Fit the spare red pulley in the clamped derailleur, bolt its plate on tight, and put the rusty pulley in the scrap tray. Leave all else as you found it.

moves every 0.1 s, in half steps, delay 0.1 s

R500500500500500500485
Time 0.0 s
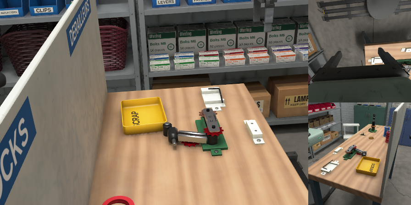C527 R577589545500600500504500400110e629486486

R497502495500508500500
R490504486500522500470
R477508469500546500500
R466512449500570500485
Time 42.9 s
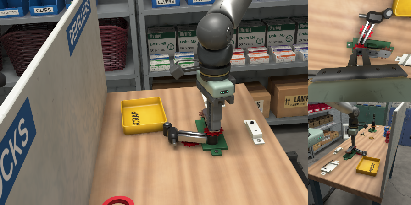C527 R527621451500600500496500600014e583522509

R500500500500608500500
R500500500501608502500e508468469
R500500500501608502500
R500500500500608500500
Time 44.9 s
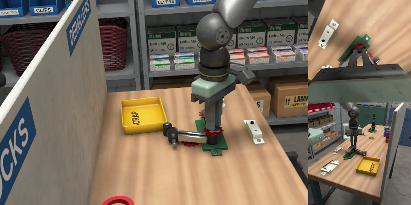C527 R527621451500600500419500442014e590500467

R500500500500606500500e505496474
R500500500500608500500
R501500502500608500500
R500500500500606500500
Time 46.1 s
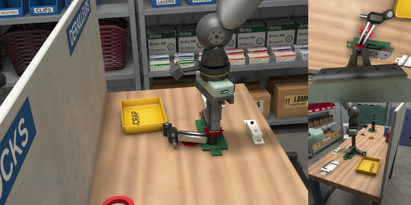C527 R527621451500600500473500596014e592500451

hold
hold
hold
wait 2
R502500499500454500500
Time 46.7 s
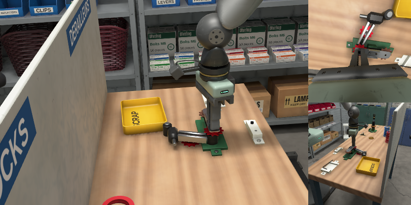C527 R527621451500600500473500596007e592500451

R502500499500408500500
R500500500500392500500
R500500500500392500500
R500500500500392500500
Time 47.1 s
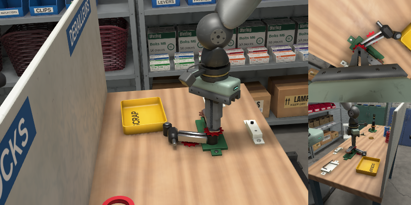C527 R527621451500600500414500552007e592499457

R500500500500392500500
R500500500500392500500
R500500500500394500500
R500500500500394500500
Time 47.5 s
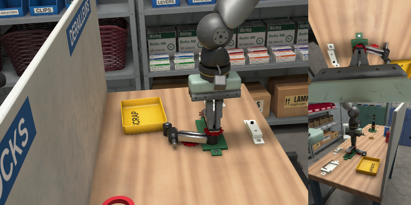C527 R527621451500600500404500472007e591499463

R500500500500392500500
R500500500500392500500e494506541
R500500500500394500500
R500500500499394498500
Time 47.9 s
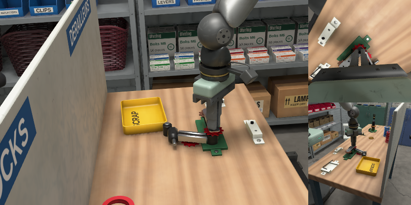C527 R527621451500600500465500406007e590500471

R500500500499394498500
R500500500500392500500
R500500500500392500500
R500500500500394500500
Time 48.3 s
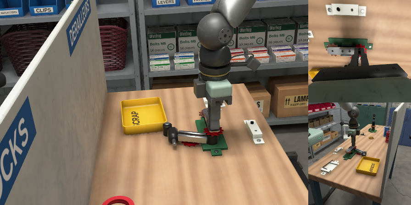C527 R527621451500600500536500407007e589502479

R499500498500394500500e492516541
R499500498500392500500
R499500498500392500500
R499500498500392500500
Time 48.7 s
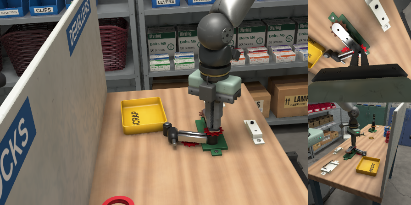C527 R527621451500600501593501463007e588506487

R499500498499394498500
R499500498499394498500
R499500498498392499500e492528548
R499500498498392501500
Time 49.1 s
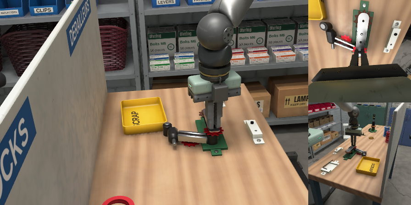C527 R527621451500600501590500543007e586511496

R501500498498394501500
R501500498500394500500e490532542
R502500499500392500500
R502500499499392498500
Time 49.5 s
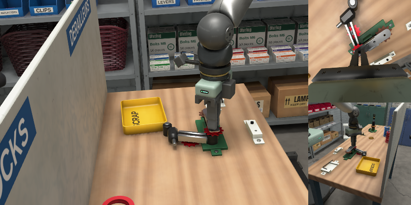C527 R527621451500600501530500595007e584517505

R502500499499392498500
R502500499499392498500
R502500499499402498510e492538533
R502500499499440498507
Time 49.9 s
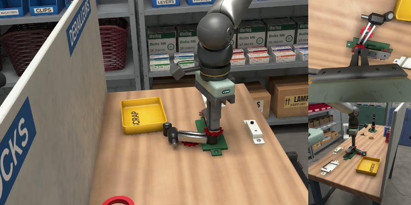C527 R527621451500600501453499588013e582525512

R500500500498478501500
hold
R500500500500508500500
R502500499499548498500
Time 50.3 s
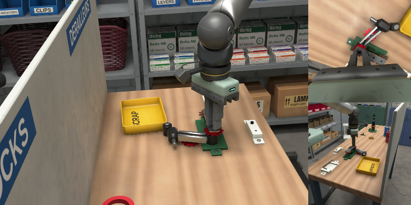C527 R527621451500600500450500587014e582526513

R502500499499588498500
R500500500500604500500
R500500500500606500500e506468469
R500500500500608500500
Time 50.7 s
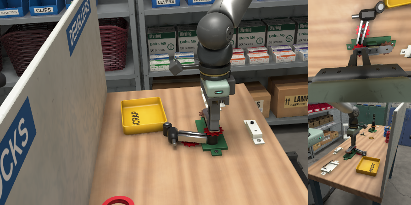C527 R527621451500600500526500596014e584519506

R500500500500608500500
R499500498500608500500
R500500500500608500500e507474465
R500500500500606500500
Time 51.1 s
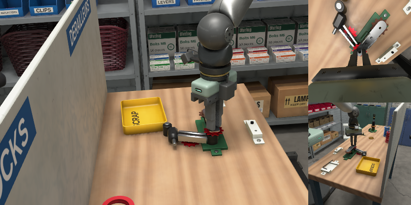C527 R527621451500600500584500554014e585512498

R501500502500606500500
R500498500500606500500
R500498500500608500500
R500500500500608500500
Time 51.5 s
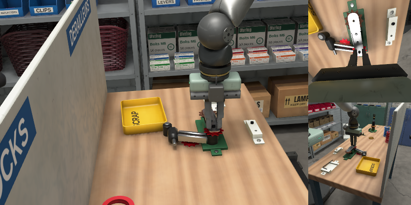C527 R527621451500600500597500475014e587506489

R500500500500606500500e505486465
R500500500500606500500
R500500500499608498500
R499500498499608498500
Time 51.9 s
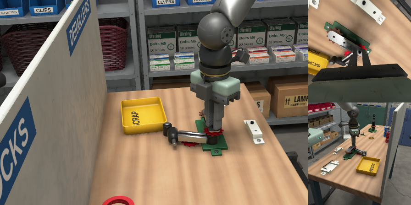C527 R527621451500600500548500412014e589503481

R500500500500606500500
R500500500500606500500
R500500500500608500500
R500500500500608500500e505494472
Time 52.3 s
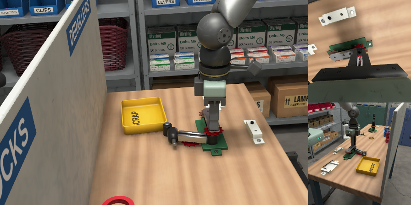C527 R527621451500600500468500405014e590501472

R502500499500606500500
R501500502500606500500
R500500500500606500500
R500500500500606500500
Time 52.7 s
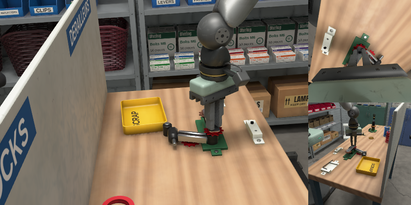C527 R527621451500600500405500469014e591499465

R500500500500608500500
R500500500500608500500
R500500500500606500500e504500474
R500500500500606500500
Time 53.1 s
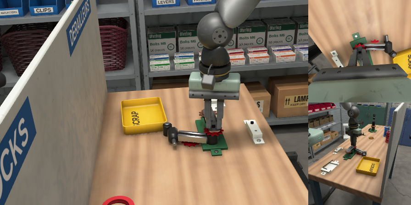C527 R527621451500600500408500539014e592499458

R500500500500606500500
R499500498500608500500
R500500500500600500500
R500500500500562500500
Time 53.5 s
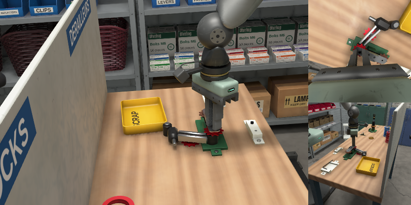C527 R527621451500600500464500593014e593499451

hold
hold
R500500500500500500487
hold
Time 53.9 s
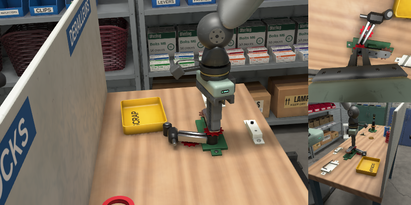C527 R527621451500600500474500596007e593500450

R500500500
hold
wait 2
R500500500500454500500
R500500500500408500500
